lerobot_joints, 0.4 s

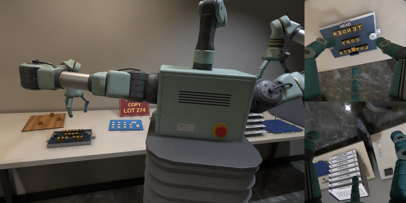R joints 144 68 -105 111 -125 157 100, 326 -383 412, 0 0 -100, 51 86 0, 142, tips 0 -82 147, 71 41 147, -71 41 147. L joints 72 98 -72 100 -123 108 -87, 307 600 163, 1 0 -100, 58 -81 0, 88, tips 0 52 147, 45 -26 147, -45 -26 147. Torso joints 411. Base. Camera -565 120 519, 96 6 -29, 8 -99 6
{"right_j1.pos": 144.5, "right_j2.pos": 68.4, "right_j3.pos": -104.8, "right_j4.pos": 110.7, "right_j5.pos": -124.7, "right_j6.pos": 156.6, "right_j7.pos": 100.4, "right_grip.pos": 100, "right_thumb_x.pos": 0.0, "right_thumb_y.pos": -81.8, "right_thumb_z.pos": 146.7, "right_index_x.pos": 70.7, "right_index_y.pos": 40.8, "right_index_z.pos": 146.7, "right_middle_x.pos": -70.7, "right_middle_y.pos": 40.8, "right_middle_z.pos": 146.7, "left_j1.pos": 72.2, "left_j2.pos": 97.6, "left_j3.pos": -72.2, "left_j4.pos": 100.0, "left_j5.pos": -122.6, "left_j6.pos": 108.5, "left_j7.pos": -86.5, "left_grip.pos": 62, "left_thumb_x.pos": 0.0, "left_thumb_y.pos": 52.5, "left_thumb_z.pos": 146.8, "left_index_x.pos": 44.7, "left_index_y.pos": -26.3, "left_index_z.pos": 146.9, "left_middle_x.pos": -44.9, "left_middle_y.pos": -26.1, "left_middle_z.pos": 147.0, "t1.pos": 411.2, "forward.pos": 0.0, "left.pos": 0.0, "turn_left.pos": 0.0}

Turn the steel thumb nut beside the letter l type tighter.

{"right_j1.pos": 144.5, "right_j2.pos": 68.4, "right_j3.pos": -104.8, "right_j4.pos": 110.7, "right_j5.pos": -124.7, "right_j6.pos": 156.6, "right_j7.pos": 100.3, "right_grip.pos": 100, "right_thumb_x.pos": 0.0, "right_thumb_y.pos": -81.8, "right_thumb_z.pos": 146.7, "right_index_x.pos": 70.7, "right_index_y.pos": 40.8, "right_index_z.pos": 146.8, "right_middle_x.pos": -70.7, "right_middle_y.pos": 40.8, "right_middle_z.pos": 146.8, "left_j1.pos": 71.9, "left_j2.pos": 97.2, "left_j3.pos": -68.7, "left_j4.pos": 96.0, "left_j5.pos": -124.9, "left_j6.pos": 113.4, "left_j7.pos": -92.5, "left_grip.pos": 63, "left_thumb_x.pos": 0.0, "left_thumb_y.pos": 52.7, "left_thumb_z.pos": 146.8, "left_index_x.pos": 45.0, "left_index_y.pos": -26.6, "left_index_z.pos": 146.9, "left_middle_x.pos": -45.2, "left_middle_y.pos": -26.4, "left_middle_z.pos": 147.0, "t1.pos": 411.2, "forward.pos": 0.0, "left.pos": 0.0, "turn_left.pos": 0.0}
